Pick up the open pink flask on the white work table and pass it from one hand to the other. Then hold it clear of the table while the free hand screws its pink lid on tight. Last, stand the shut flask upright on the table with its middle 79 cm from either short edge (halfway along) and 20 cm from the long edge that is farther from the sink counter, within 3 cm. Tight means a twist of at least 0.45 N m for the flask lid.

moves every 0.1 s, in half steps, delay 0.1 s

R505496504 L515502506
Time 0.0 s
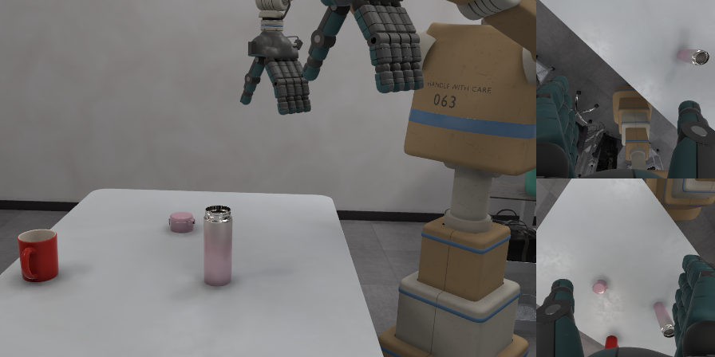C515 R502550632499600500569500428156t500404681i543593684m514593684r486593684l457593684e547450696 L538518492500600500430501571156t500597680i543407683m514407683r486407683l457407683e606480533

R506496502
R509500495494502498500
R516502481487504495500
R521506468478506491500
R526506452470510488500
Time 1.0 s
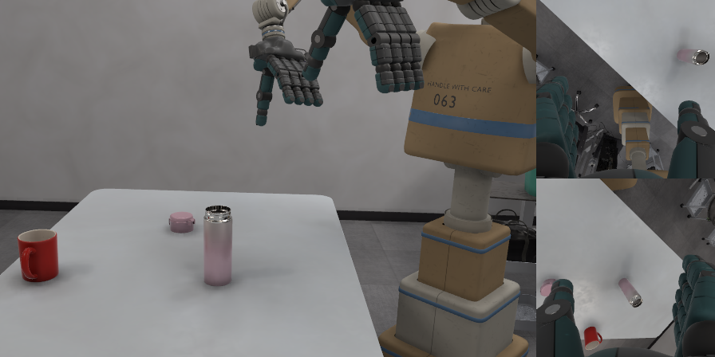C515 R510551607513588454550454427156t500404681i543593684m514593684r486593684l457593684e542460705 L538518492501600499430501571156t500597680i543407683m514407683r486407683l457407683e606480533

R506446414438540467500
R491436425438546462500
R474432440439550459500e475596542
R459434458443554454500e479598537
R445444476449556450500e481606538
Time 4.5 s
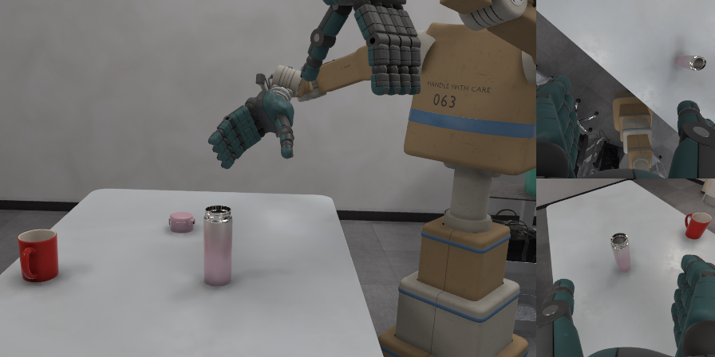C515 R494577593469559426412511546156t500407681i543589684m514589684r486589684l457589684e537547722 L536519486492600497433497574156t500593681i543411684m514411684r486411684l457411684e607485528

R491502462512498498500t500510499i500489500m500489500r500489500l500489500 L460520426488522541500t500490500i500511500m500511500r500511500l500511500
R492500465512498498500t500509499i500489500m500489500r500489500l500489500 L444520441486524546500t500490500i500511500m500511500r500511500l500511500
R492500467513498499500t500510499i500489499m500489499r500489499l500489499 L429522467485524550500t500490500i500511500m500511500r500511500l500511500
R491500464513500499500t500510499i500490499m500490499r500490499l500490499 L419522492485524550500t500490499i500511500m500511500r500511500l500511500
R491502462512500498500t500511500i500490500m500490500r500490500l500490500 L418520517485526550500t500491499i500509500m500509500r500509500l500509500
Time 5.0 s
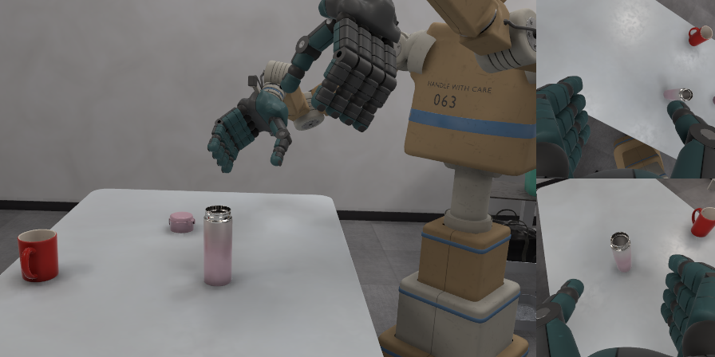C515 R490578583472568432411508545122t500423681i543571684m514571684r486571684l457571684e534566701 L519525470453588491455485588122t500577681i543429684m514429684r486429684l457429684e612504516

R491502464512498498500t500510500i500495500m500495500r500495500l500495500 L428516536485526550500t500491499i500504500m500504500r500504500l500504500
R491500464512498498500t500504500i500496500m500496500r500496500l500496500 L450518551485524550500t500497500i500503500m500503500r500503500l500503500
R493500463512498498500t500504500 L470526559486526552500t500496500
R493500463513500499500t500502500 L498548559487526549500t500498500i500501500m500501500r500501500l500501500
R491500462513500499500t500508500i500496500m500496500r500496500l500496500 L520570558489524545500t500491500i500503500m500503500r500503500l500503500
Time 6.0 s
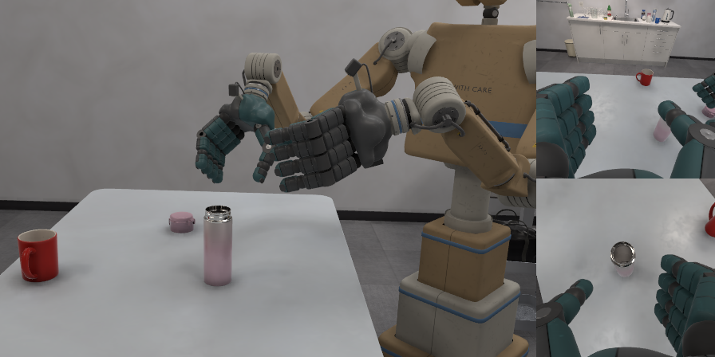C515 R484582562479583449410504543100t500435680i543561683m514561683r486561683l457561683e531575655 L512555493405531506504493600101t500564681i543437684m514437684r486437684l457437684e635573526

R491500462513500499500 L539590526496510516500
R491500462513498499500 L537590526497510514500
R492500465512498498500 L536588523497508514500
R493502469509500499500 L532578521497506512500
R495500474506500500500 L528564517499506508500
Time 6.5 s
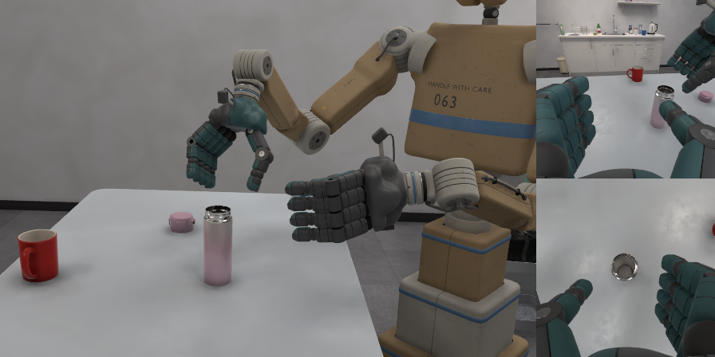C515 R481583552482589458409501542101t500435680i543562683m514562683r486562683l457562683e531570638 L521580500402517513513498599103t500566681i543437684m514437684r486437684l457437684e650590539

R498498482506500500500 L520544514498504506500
R498498488 L514528508499502504500
L509512506499502502500
R502496501500500500500
hold
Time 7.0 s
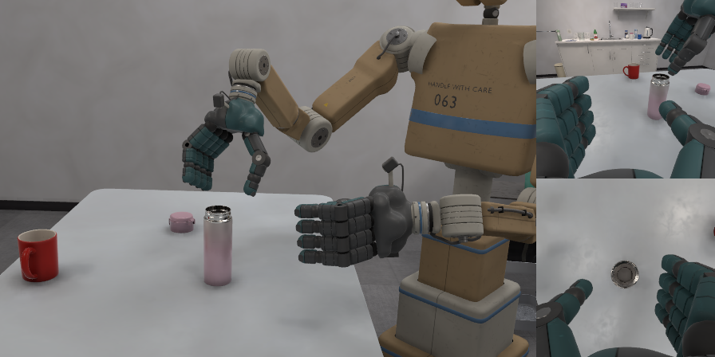C515 R480584548483591462409500542101t500435680i543562683m514562683r486562683l457562683e531567631 L525589503402513516516500599103t500566681i543437684m514437684r486437684l457437684e655594544

hold
hold
hold
L504494501
R503498499 L506492502
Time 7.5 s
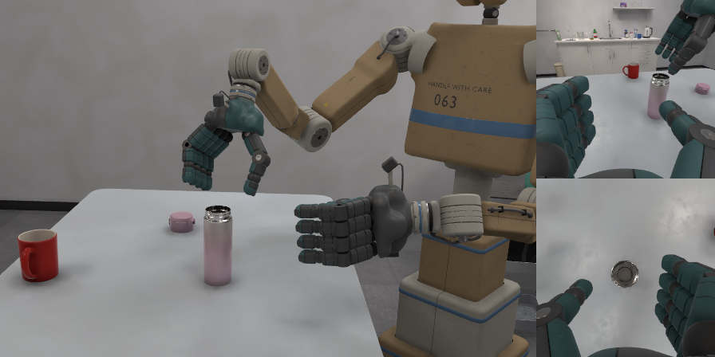C515 R479584548483591462409500542101t500435680i543562683m514562683r486562683l457562683e531567631 L525590503402513516516500599103t500566681i543437684m514437684r486437684l457437684e655594544

hold
hold
hold
R504516501t500504500i500495500m500495500r500495500l500495500
R502538501t500510500i500490500m500490500r500490500l500490500
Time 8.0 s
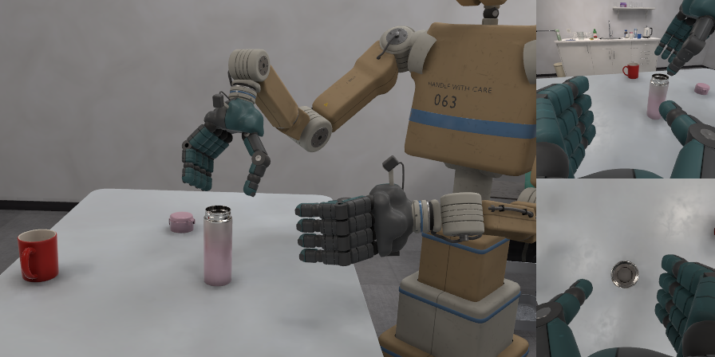C515 R479584548483591462409500542101t500435680i543562683m514562683r486562683l457562683e531567630 L525589503402513516516500599103t500566681i543437684m514437684r486437684l457437684e655594544

R500560496499500502500t500512500i500488500m500488500r500488500l500488500
R496564488t500512500i500488500m500488500r500488500l500488500
R495556485t500512500i500488500m500488500r500488500l500488500
R495536485t500512500i500488500m500488500r500488500l500488500
R498524488t500512500i500488500m500488500r500488500l500488500
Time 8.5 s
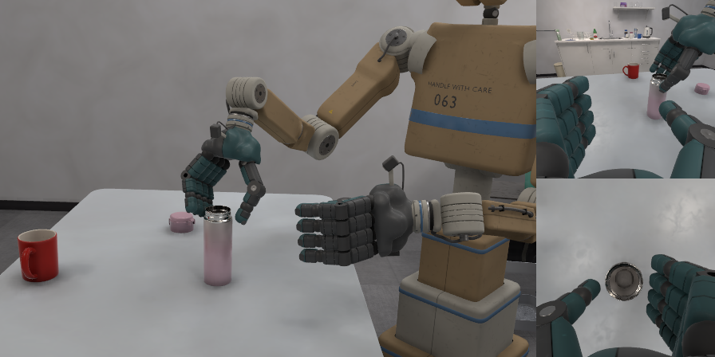C515 R478600545482591462409500541071t500449681i543545683m514545683r486545683l457545683e536573631 L525589503402513516516500599103t500566681i543437684m514437684r486437684l457437684e655594544

R501516492t500512500i500490500m500490500r500490500l500490500
Rt500506500i500495500m500495500r500495500l500495500
R502500501t500503499i500499500m500499500r500499500l500499500
R501500503500500500500t500512497i500496499m500496499r500496499l500496499
Rt500520495i500492498m500492498r500492498l500492498
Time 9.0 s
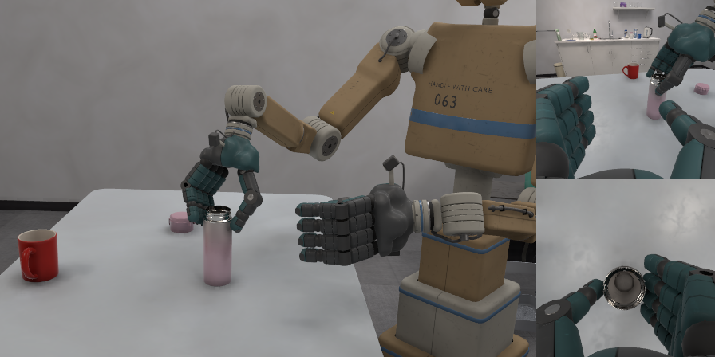C515 R478604544482590461409500541056t500455681i543537684m514537684r486537684l457537684e537573629 L525589503402513516516500599103t500566681i543437684m514437684r486437684l457437684e655594544

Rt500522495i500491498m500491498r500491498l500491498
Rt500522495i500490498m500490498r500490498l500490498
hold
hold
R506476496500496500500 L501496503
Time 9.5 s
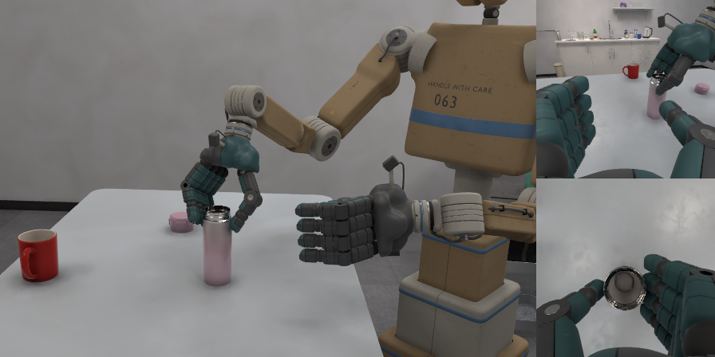C515 R477604544482590461409500541053t500457680i543536684m514536684r486536683l457536683e537573630 L525589503402513516516500599103t500566681i543437684m514437684r486437684l457437684e655594544

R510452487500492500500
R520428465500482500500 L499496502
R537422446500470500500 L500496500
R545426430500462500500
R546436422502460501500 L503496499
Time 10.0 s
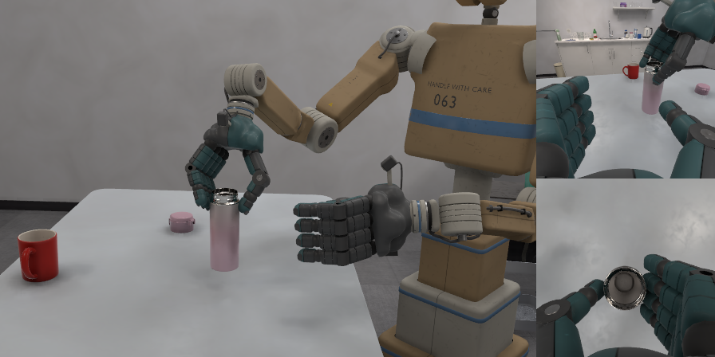C515 R482590534490590459403500525053t500457680i543536684m514536684r486536684l457536683e534566623 L525589503402513516516500599103t500566681i543437684m514437684r486437684l457437684e654594544

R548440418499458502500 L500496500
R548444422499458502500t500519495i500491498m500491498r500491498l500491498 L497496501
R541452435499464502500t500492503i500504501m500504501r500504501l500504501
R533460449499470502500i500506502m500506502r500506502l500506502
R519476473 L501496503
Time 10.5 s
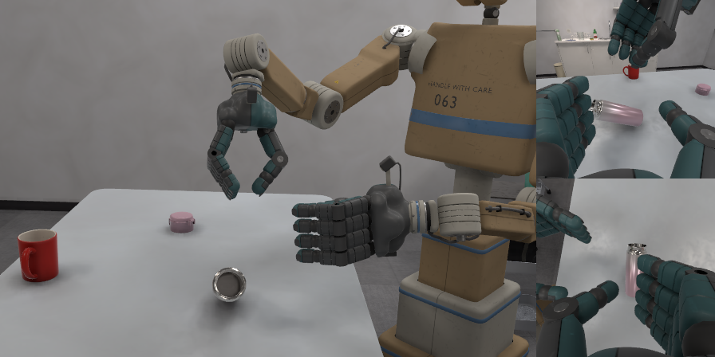C515 R494576513505591458401500487029t500473677i543529682m514529682r486529682l457529682e534547605 L524589502402513516516500599103t500566681i543437684m514437684r486437684l457437684e654593544

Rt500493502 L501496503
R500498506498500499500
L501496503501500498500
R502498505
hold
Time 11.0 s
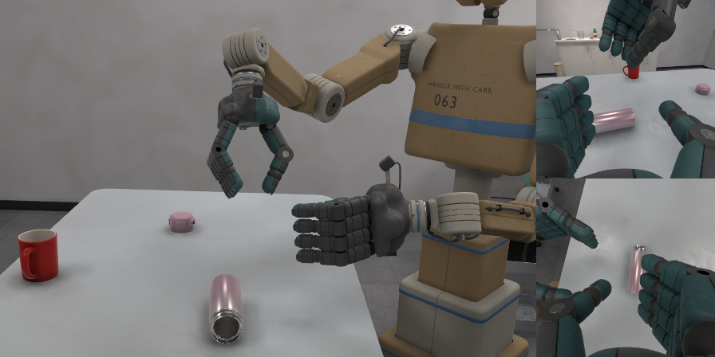C515 R495574511507591458402500482042t500464680i543533684m514533684r486533684l457533684e535542602 L524589502402514516516500599103t500566681i543437684m514437684r486437684l457437684e654593543

hold
R499518508499502504500t500499500i500501500m500501500r500501500l500501500
R492546514495504507500t500493500i500507500m500507500r500507500l500507500
R486574520494504509500t500488500i500512500m500512500r500512500l500512500
R482592523491506512500t500483500i500516500m500516500r500516500l500516500
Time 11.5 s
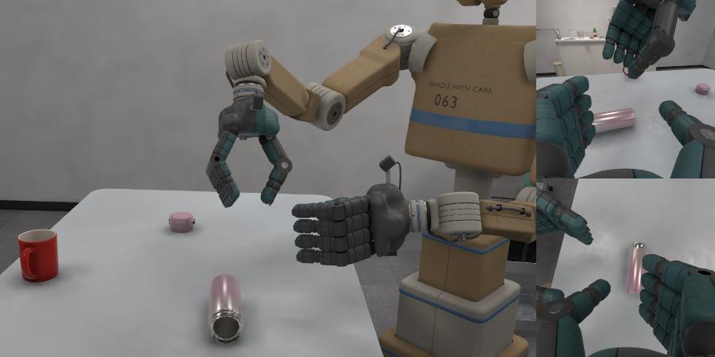C515 R493581512503590456401496484049t500462680i543536684m514536684r486536684l457536684e536548605 L524589502402514516516500599103t500566681i543437684m514437684r486437684l457437684e654593543

R481602525490506513500t500481500i500518500m500518500r500518500l500518500
R481600525490506513500t500480500i500518500m500518500r500518500l500518500
R484584519493506512500
R487568516494506509500
R492548514495504507500
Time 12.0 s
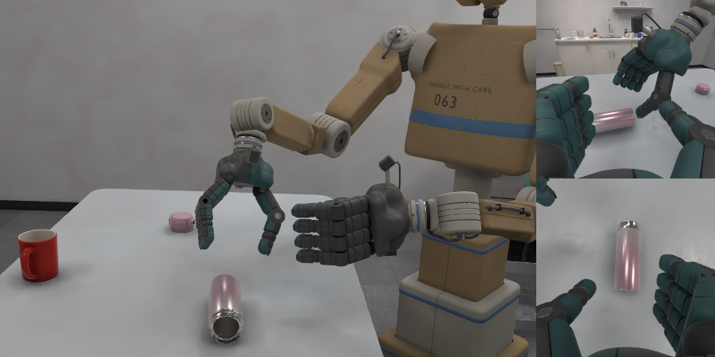C515 R488608518491586450402484490094t500439680i543560684m514560684r486560684l457560684e542568615 L524589502402514516516500599103t500566681i543437684m514437684r486437684l457437684e654593543

R496534511498502506500
R500514506499502504500
hold
hold
hold
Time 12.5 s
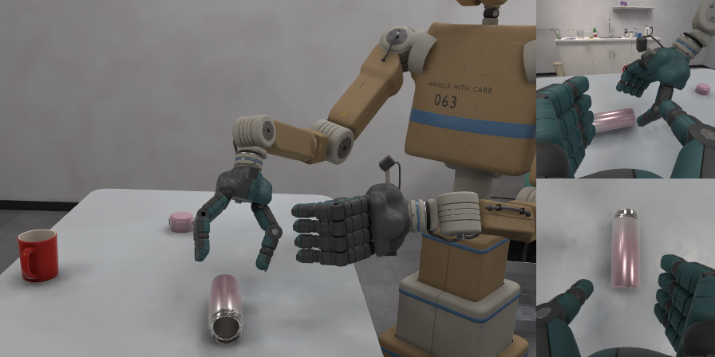C515 R487614519487585449402481492099t500436680i543561684m514561684r486561684l457561684e545573618 L524589502402514516516500599103t500566681i543437684m514437684r486437684l457437684e654593543

R500512489t500503500i500498500m500498500r500498500l500498500
R496528477t500509500i500492500m500492500r500492500l500492500
R495542468t500512500i500488500m500488500r500488500l500488500
R495548464t500512500i500488500m500488500r500488500l500488500
R496544473t500512500i500488500m500488500r500488500l500488500
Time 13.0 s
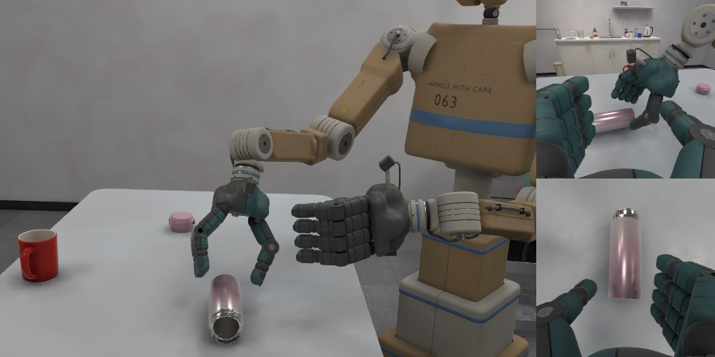C515 R485622513488585449402481491083t500444680i543552684m514552684r486552684l457552684e544569614 L524589502402514516516500599103t500566681i543437684m514437684r486437684l457437684e654593543

R498530482t500512500i500488500m500488500r500488500l500488500
R500518489t500512500i500488500m500488500r500488500l500488500
R502510494t500512500i500489500m500489500r500489500l500489500
R503504499t500505500i500494500m500494500r500494500l500494500
Ri500498499m500498499r500498499l500498499
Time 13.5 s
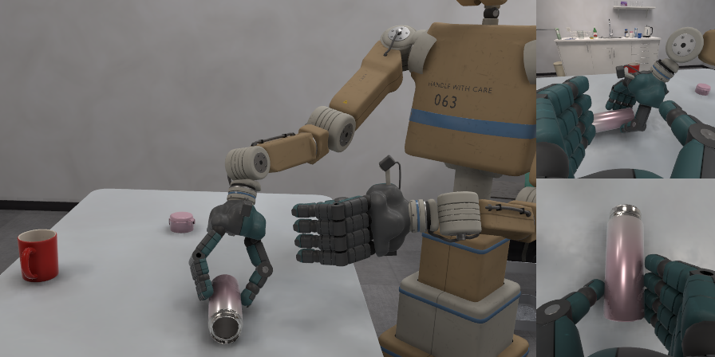C515 R484630508488585449402481492056t500456681i543537684m514537684r486537684l457537684e544562608 L524589502402514516516500599103t500566681i543437684m514437684r486437684l457437684e654593543

Rt500513497i500495498m500496498r500496498l500495498
Rt500521495i500492498m500492498r500492498l500492498
Rt500523494i500491498m500491498r500491498l500491498
Ri500490498m500490498r500490498l500490498
hold
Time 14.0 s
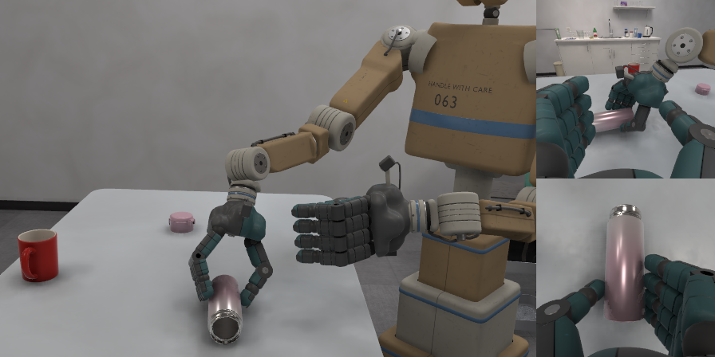C515 R484630508488585449402481492054t500457680i543537683m514537683r486537683l457537683e544562607 L524589502402514516516500599103t500566681i543437684m514437684r486437684l457437684e653593543

hold
R508476507494502498500 L501496503504500500500
R511454511484502496500 L501494503509500499500
R512440513474500496500 L501492503511500500500
R516438515465500495500 L502492505513500499500
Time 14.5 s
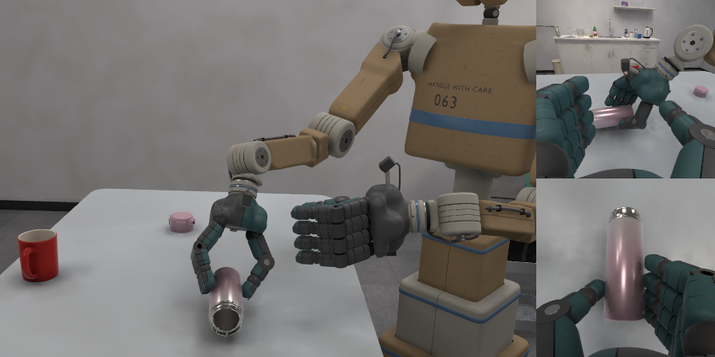C515 R485624509488581442402482494054t500457680i543537683m514537683r486537683l457537683e544567611 L524589502402514516516495599103t500566681i543437684m514437684r486437684l457437684e653593543

R517446517462500493500 L500494504515500500500
R517458517460500493500 L499494502517498500500
R516466513460500493500 L500496500518498498500
R515466512460502493500 L501496503516500498500
R516466513460502493500 L502494501515500500500
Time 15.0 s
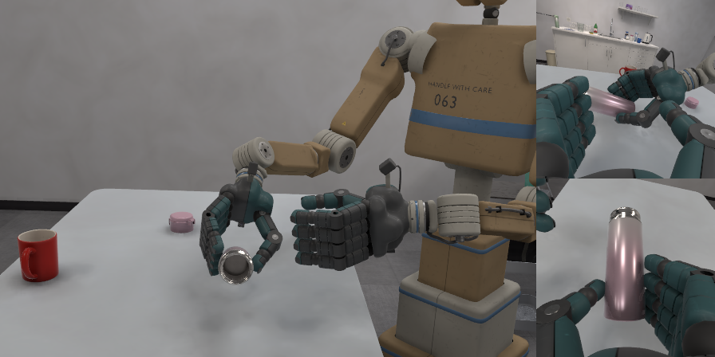C515 R489613512491556418401486501054t500457680i543537683m514537683r486537683l457537683e548581628 L523588502402512518515480597103t500566681i543437684m514437684r486437684l457437684e653593542

R518468514462500493500 L502494501517500500500
R516468513462500493500 L501494503517500500500
R515470512462502493500 L501494503516500498500
R516470513462502493500 L500494500516500498500
R517470511462502492500 L500494500515498500500
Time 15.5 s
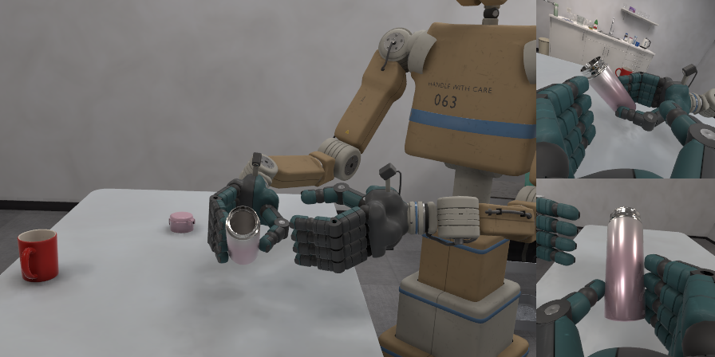C515 R493604514493524403400493506054t500457680i543537683m514537683r486537683l457537683e553589639 L523588503403511520515464592103t500566681i543437684m514437684r486437684l457437684e653592541

R516474509468500494500 L502494501513498499500
R514478508474500496500 L504494501511500500500
R510482506480500496500 L502494501508500501500
R507486503486500497500 L502496501506500500500
hold
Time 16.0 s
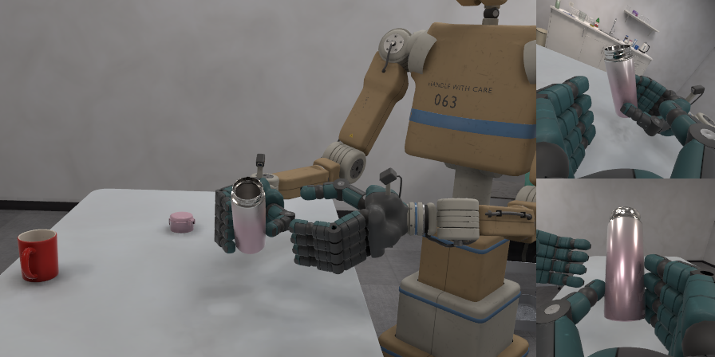C515 R496598516492499400400500508054t500458680i543537683m514537683r486537683l457537683e558593642 L523587502402509520514454588103t500566681i543437684m514437684r486437684l457437684e653592541

R506494502498500499500
hold
hold
R502496501 L483498504503500499500t500498500i500503500m500503500r500503500l500503500
L462498504505500498500t500493500i500508500m500508500r500508500l500508500
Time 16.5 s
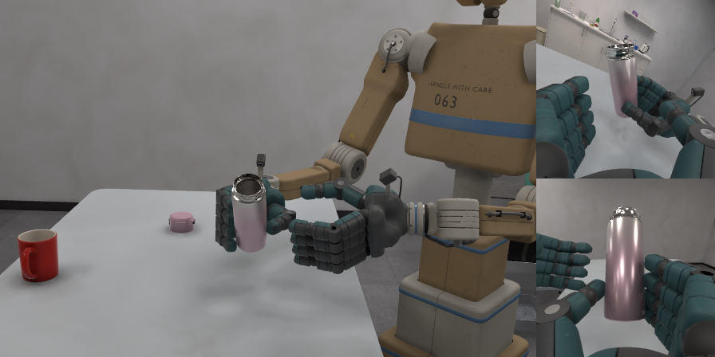C515 R496598516492497400400500508054t500458680i543537683m514537683r486537683l457537683e558593642 L522587502402509520514453587103t500566681i543437684m514437684r486437684l457437684e652592541

L443498508507500498500t500489500i500512500m500512500r500512500l500512500
L434500510506500500500t500489500i500511500m500511500r500511500l500511500
L430500513t500498500i500501500m500501500r500501500l500501500
L434500515t500490499i500503500m500503500r500503500l500503500
L447500513501498498500t500496500i500503500m500503500r500503500l500503500
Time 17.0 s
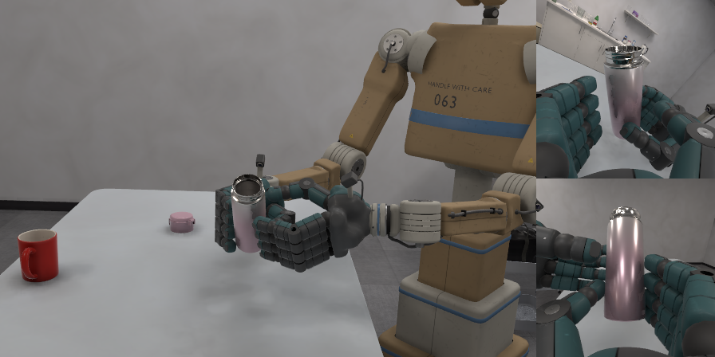C515 R496598516492497400400500508054t500458680i543537683m514537683r486537683l457537683e558593642 L505588505403508522515449585084t500557681i543447684m514447684r486447684l457447684e639585539

L463500511t500494500
L485498505t500486498i500508499m500508499r500508499l500508499
Lt500499500i500501500m500501500r500501500l500501500
Lt500502500
hold
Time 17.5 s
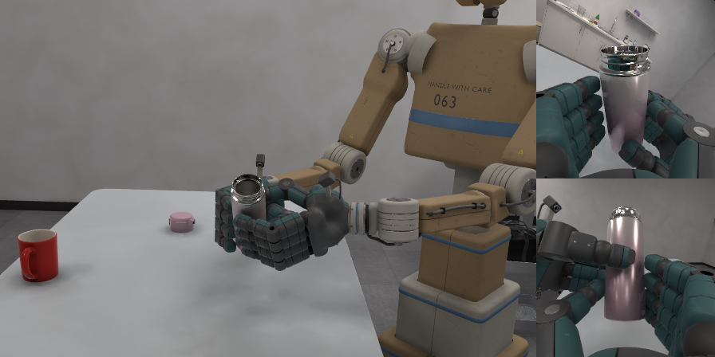C515 R496598516492497400400500508054t500458680i543537683m514537683r486537683l457537683e558593642 L497589506403508521514448585069t500548680i543453683m514453683r486453683l457453683e632580539

hold
hold
Lt500494500i500506500m500506500r500506500l500506500
L504494501502500501500t500488500i500511500m500511500r500511500l500511500
Lt500488500i500512500m500512500r500512500l500512500
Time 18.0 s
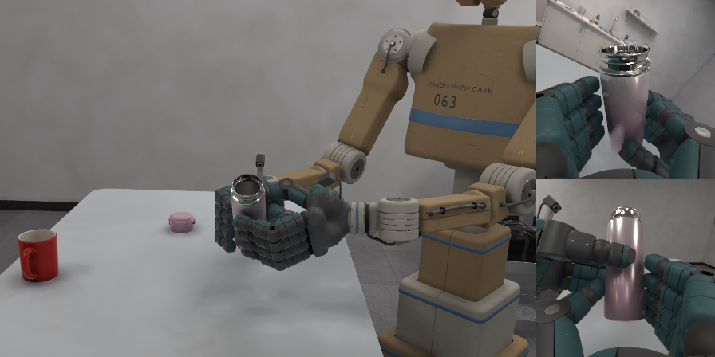C515 R496598516492497400400500508054t500458680i543537683m514537683r486537683l457537683e558593642 L497589506403508521514448585069t500549680i543454684m514454684r486454684l457454684e632580539

L506494502t500493500i500506500m500506500r500506500l500506500
Lt500495499i500501499m500501499r500501499l500501499
L505494504t500487497i500504499m500504499r500504499l500504499
Lt500479494i500508498m500508498r500508498l500508498
Lt500480495
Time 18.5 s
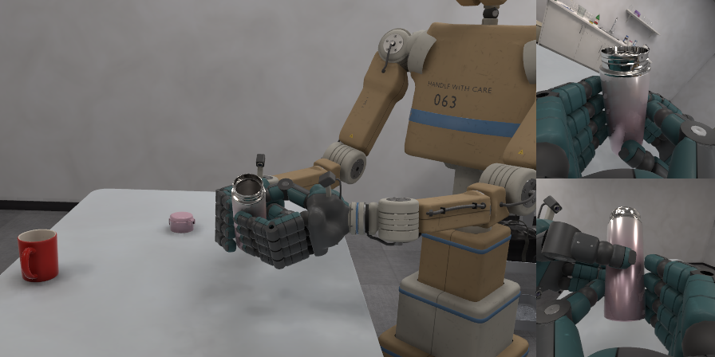C515 R496598516492497400400500508054t500457680i543537683m514537683r486537683l457537683e558593642 L497589506403508521514448584057t500543680i543460684m514460684r486460684l457460684e632580539

Lt500479495i500511498m500511498r500511498l500511498
hold
Rt500516497i500493499m500492499r500492499l500493499
R504496501t500505500i500498500m500497500r500497500l500498500
R503496503t500499500i500501500m500501500r500501500l500501500
